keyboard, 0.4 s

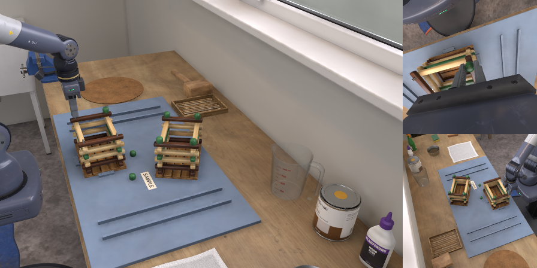R -410 634 1142, 0 100 1, -41 -1 91, 20. Base. Camera 794, 1 53 85, 100 -2 0

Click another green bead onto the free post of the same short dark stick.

> f15 s1 x20
